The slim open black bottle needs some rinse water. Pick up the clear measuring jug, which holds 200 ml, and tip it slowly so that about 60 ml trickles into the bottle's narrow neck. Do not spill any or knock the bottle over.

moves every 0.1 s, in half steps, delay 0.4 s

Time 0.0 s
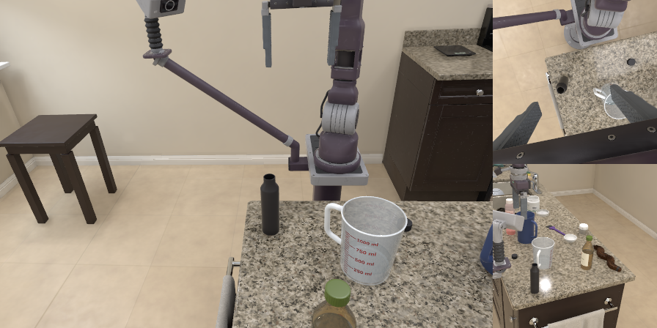C530 R524544426500600500600500492110e559506469

hold
R502502493500498500500
R506504485500496500500
R512516473499490498500
R516532462499484498490
R520552454498476497500
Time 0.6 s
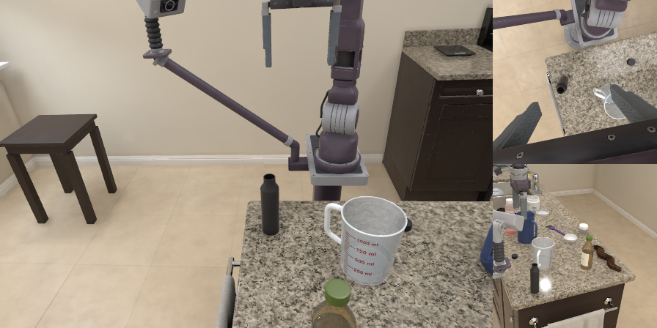C530 R524544426500600500600500492110e559506469

R520568451495470497484
R518576455495464497500
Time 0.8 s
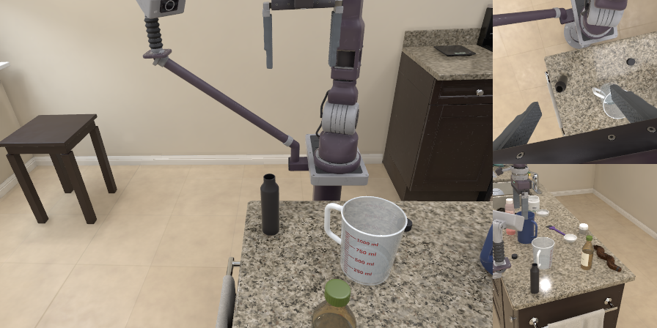C530 R524544424500600500600500493110e558506468

R518578461495462497485
R516578465495460497500
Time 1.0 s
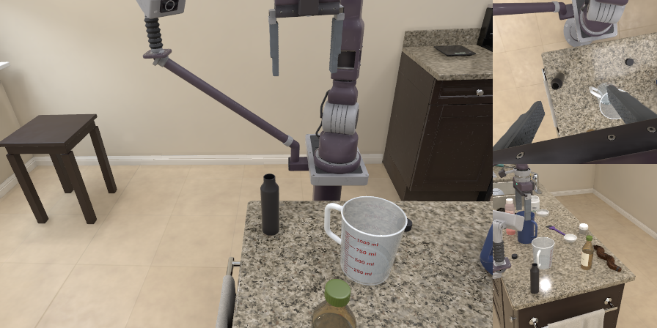C530 R526548421501600500600499499100e558506468

R515576468492462496489
R512576470493462498500
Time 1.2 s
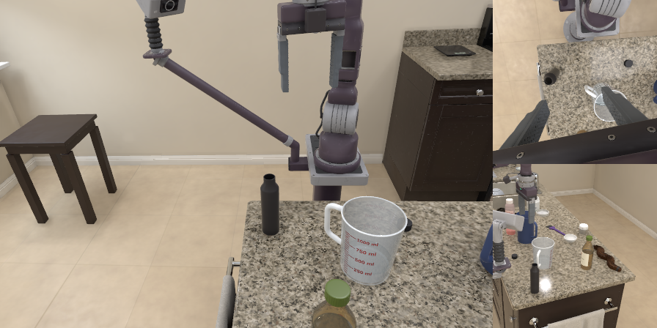C530 R528555416502600498600498510084e558506467

R511576471493462498497
R512578473493460498500
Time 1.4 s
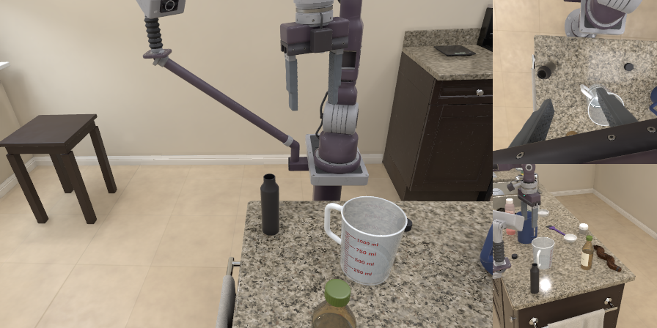C530 R529562412504600498597497522069e558506467

R511580476490460497500
R511584476492462499500
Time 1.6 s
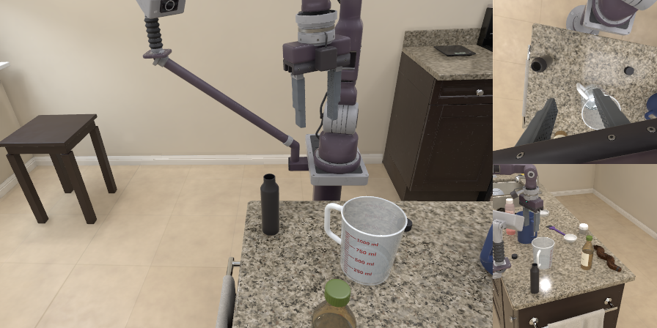C530 R531570409505600496594496534058e557506466

R510586477492464499500
R511584479492466499500
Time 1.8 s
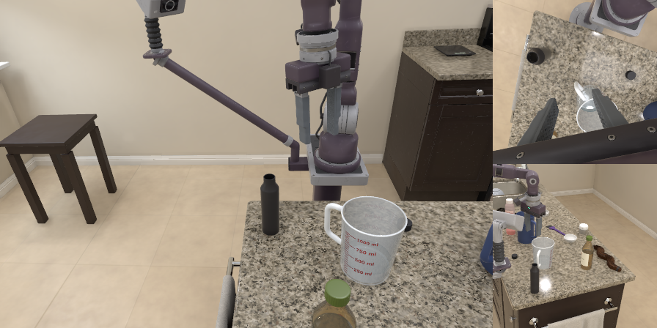C530 R532577407506600496589496546055e557506465

R510576484492472499500
R507560489494480499500
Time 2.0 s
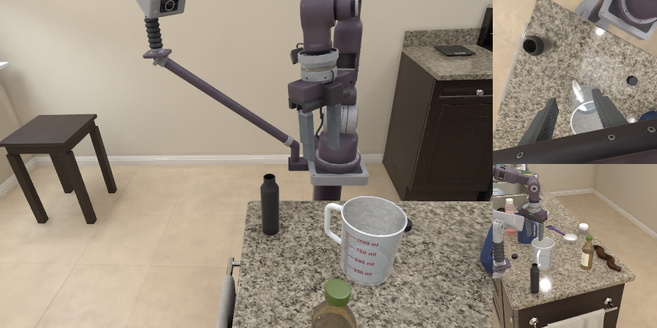C530 R533585404508599494582497557055e556506462

R505544493497486500500
R502524496498492501500
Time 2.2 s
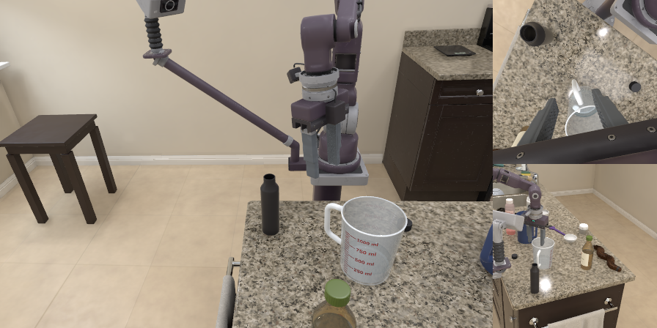C530 R534593402509599493574498567055e555506459

R502512499
hold
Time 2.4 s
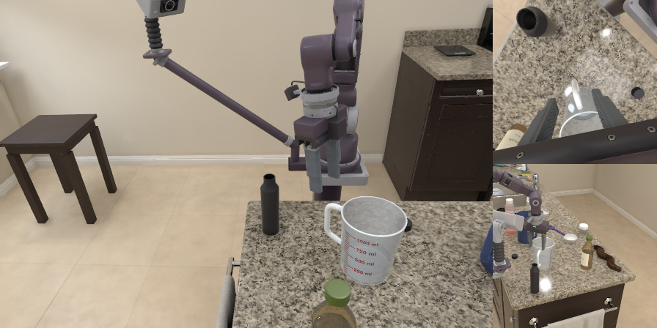C530 R535601401511599492568499573055e554506456

hold
hold
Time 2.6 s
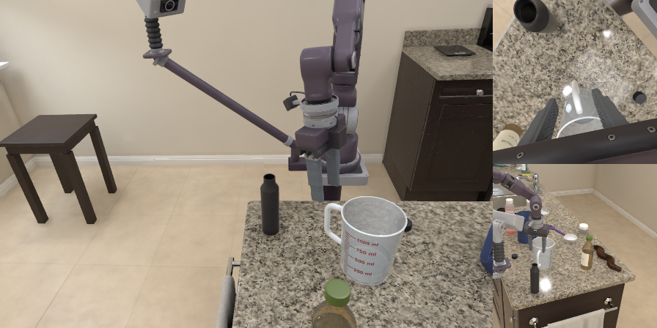C530 R535604400511599491565499576055e554507453

R500508500
R502520499
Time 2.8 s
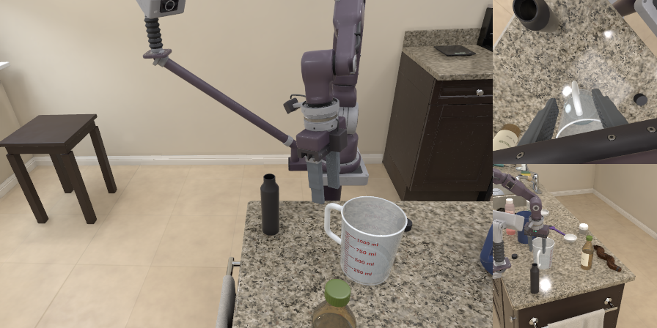C530 R536605400511599491564500577055e553507452

R505538496
R506550495500500500489
R508560494
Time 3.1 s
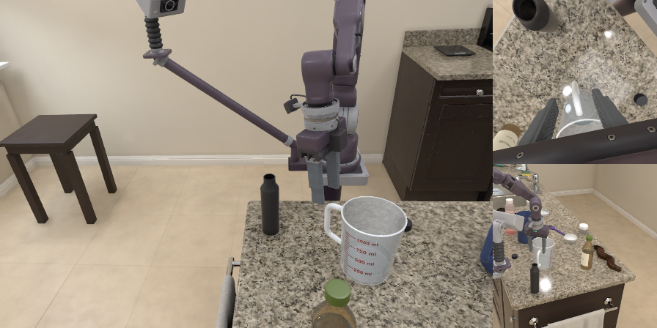C530 R536605400511599491564500577055e554507452

R509562495500502500481
R508558497
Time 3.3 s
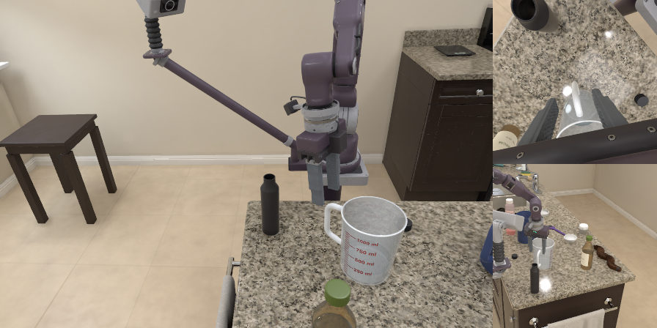C530 R536607400511599491564500576055e553507451

R505550496500500500489
R505538496
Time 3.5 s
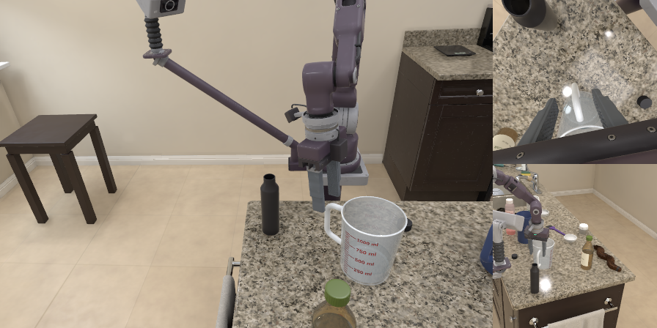C530 R536611399511599491564500577055e553507448

R503526498
R502514499
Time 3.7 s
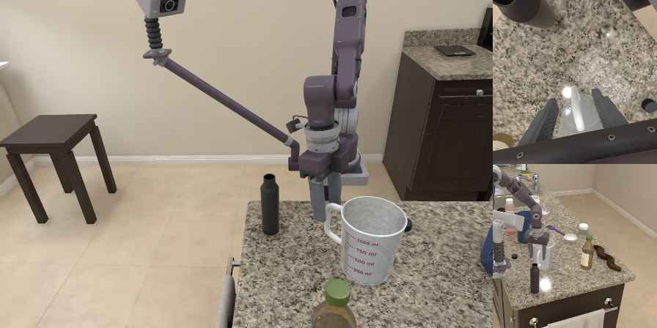C530 R537618399511599492565500576047e551508443

hold
hold
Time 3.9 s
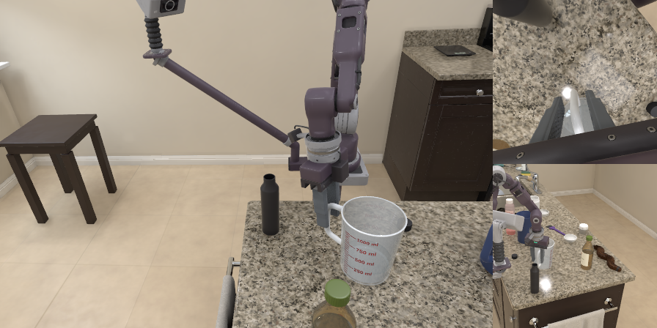C530 R538623398511599492565499576036e550510439

R500500500498500501465
hold
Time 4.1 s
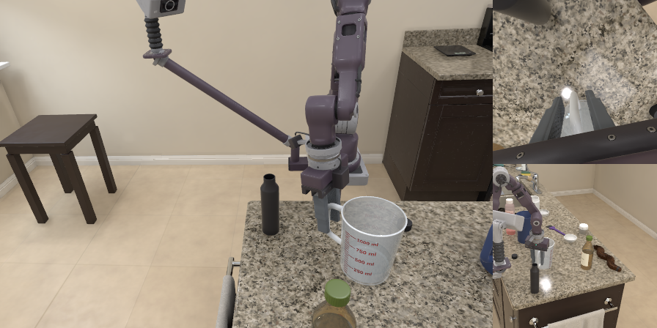C530 R538626398511599492565499576036e550511437

hold
hold
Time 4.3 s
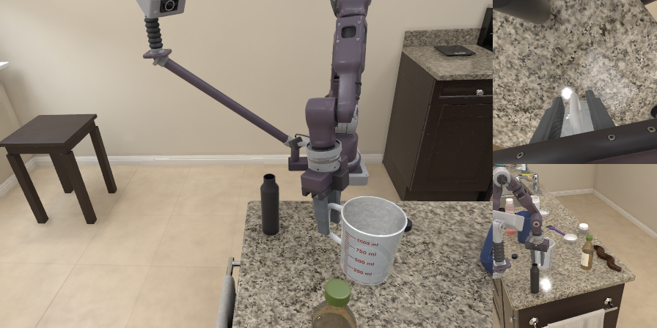C530 R538626398511599492565499576036e550511436

hold
hold
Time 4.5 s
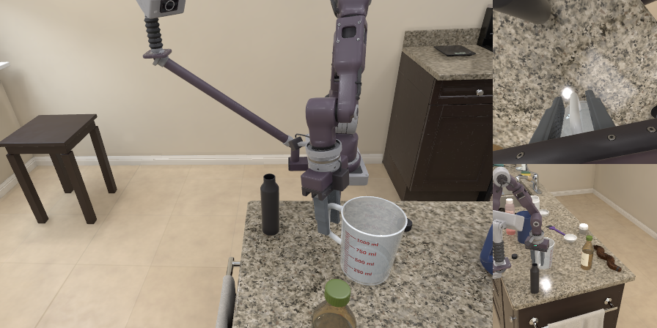C530 R538626398510599491565500576036e550511436

hold
R500494500
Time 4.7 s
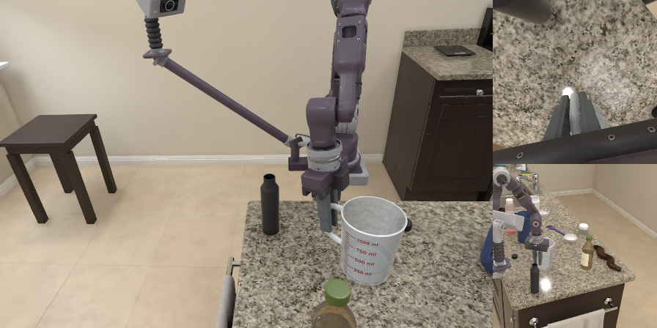C530 R538626398510599491565500576012e550511436

R500486500
R500472500
R502462499
R502456499
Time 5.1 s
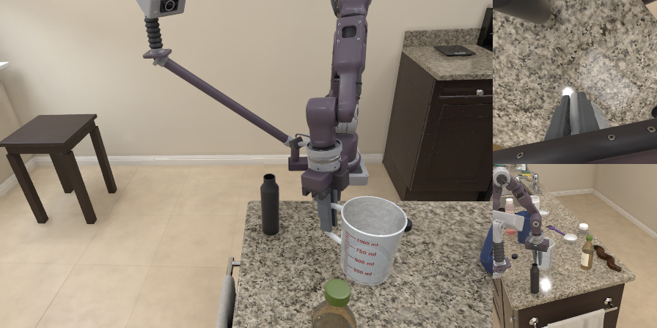C530 R538626398510599491565500576012e550511436

R500456500
R499464498
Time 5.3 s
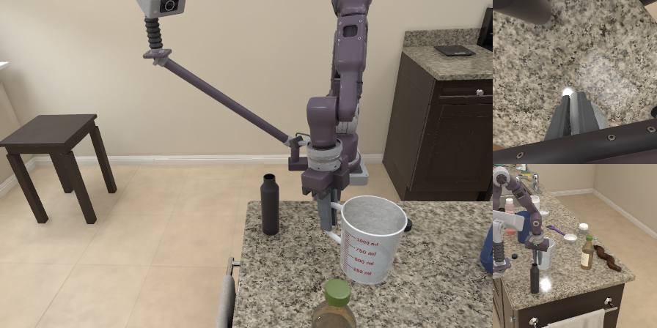C530 R538626398510599492565500576012e550510437

R499476498
hold
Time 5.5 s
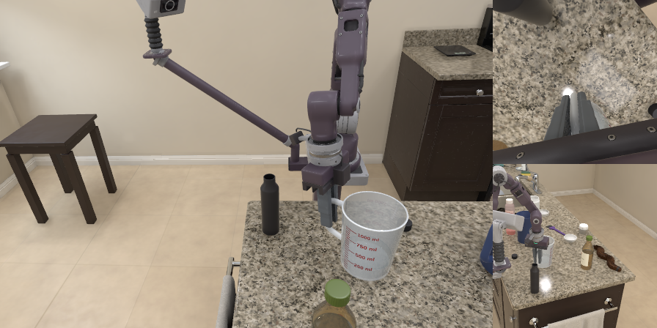C530 R538622398510599492565500576012e551509440

hold
R502498499
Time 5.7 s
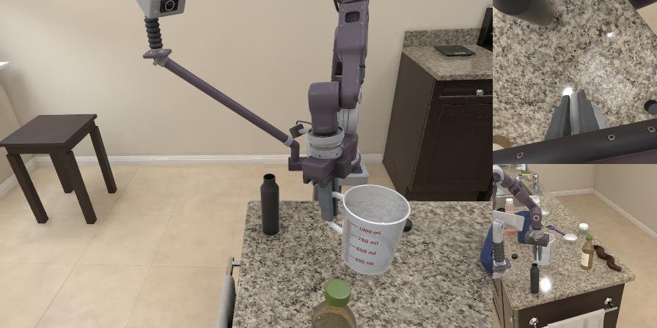C530 R538618398510599492564500577012e552508443

hold
R502498499498500497500
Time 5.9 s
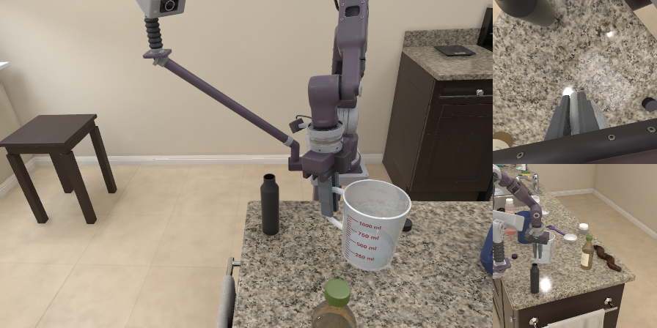C530 R538615398510599491565500576012e552508445

R500498500
hold
